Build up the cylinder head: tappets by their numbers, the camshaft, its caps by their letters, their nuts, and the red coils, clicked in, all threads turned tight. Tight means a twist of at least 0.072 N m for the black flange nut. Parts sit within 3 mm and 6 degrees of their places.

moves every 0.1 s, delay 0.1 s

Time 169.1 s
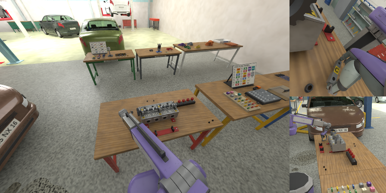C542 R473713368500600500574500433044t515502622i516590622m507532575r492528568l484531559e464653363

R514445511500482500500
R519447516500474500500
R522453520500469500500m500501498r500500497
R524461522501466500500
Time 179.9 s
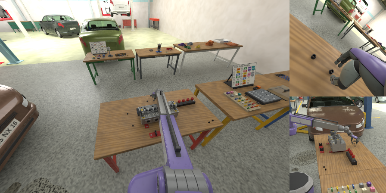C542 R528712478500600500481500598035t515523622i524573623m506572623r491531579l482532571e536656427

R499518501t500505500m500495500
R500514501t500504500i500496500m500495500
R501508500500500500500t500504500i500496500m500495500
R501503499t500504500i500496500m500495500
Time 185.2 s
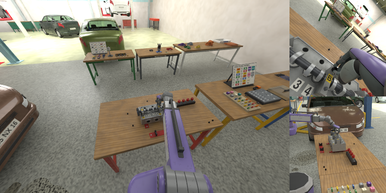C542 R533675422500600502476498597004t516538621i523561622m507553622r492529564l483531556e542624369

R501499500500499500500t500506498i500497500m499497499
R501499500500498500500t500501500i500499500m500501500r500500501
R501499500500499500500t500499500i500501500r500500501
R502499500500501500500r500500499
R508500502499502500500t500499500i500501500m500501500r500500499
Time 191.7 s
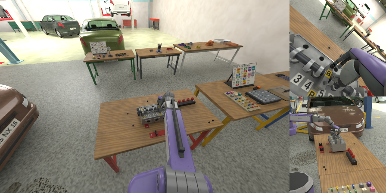C542 R536676424500600500476500597022t516529622i524567623m506566622r492532578l482532570e544624373

R468500502500499499500i499499500
R483499488500493500500
R503500485500483500500m500501500
R513500490500467500500t506505499
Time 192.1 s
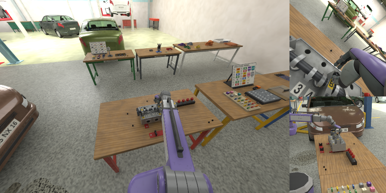C542 R531676422501600500466501594023t514528622i523566623m506566623r492532578l482532570e542624373

R508500496500456500500t501501500
R502499500501466501500
R501499500500484501500t499500500
R500499499
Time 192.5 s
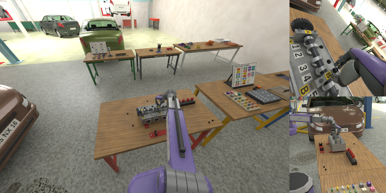C542 R532677421501600501430500572022t516529622i523566623m506566623r492532578l482532570e550625378

hold
hold
R501499500500502500500t500504500i501495499m500497500
Rt500505500i501494499m500496500
R500499499500503500500t500505500i500495499m500496500
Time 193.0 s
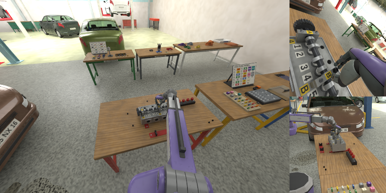C542 R532676421500600500430500571020t515530622i523565623m506566623r492532578l482532570e551625379

Rt500505500m500496500
R500499499500503500500t500504500m500496500
R501499500500503500500t500504500m501500500
R501499499500504500500m500501500
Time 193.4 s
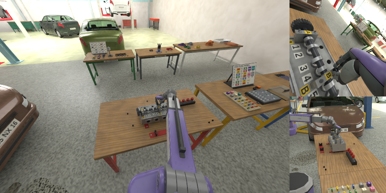C542 R532676421501600500433501574009t515536622i523560622m506561623r492532578l482532570e550624378

R500499499500505500500t500500499
R500499499501510500500t500505498i500502501m499496499r500500499
R500500500501516500500t502515494i499497499m499491497r500499496l501500498
R500500499500521500500t503524488i498491497m499487494l502499496
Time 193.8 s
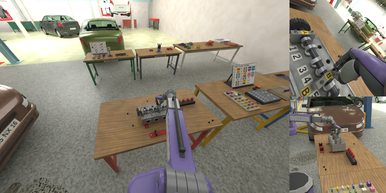C542 R532676421501600500439500579009t515537622i524561622m506562623r492532578l482532570e549624377

R500499499500524500500t504526487i498489496m500488494r500499496
R500499500500525500500r500499496l502499496
R499499500501525500500t505524488r500499496l501499496
R499499500501519500500i499491497r500499496l501499496
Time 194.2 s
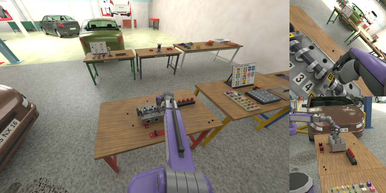C542 R532677421500600500470500595005t513539621i523560622m507559622r492530574l483531565e541625370

R500498500501513500500t507524488r500499496l501499496
R500499500500509500500i499492498r500499496l501500497
R500499500500509500500
R500499500500509500500t509524488r500499496l500500498
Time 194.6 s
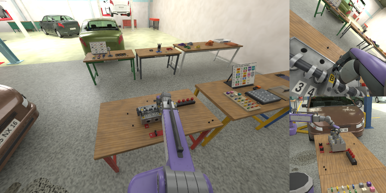C542 R532677421500600500488500599004t512540621i524559622m507559622r492529569l484530560e538625369

R500499500500509500500
R500499500500515500500m498488494r500499496l500501498
R500499500500521500500t510524487
R500499500500524500500
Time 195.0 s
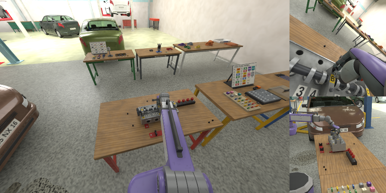C542 R532677421500600500505500600002t512540621i524559622m506556621r492528566l483530558e533625368

R499499501500525500500t510524488i497490497m500496499r500501498
R500499501500526500500
R500499501500526500500
R501499501500526499500
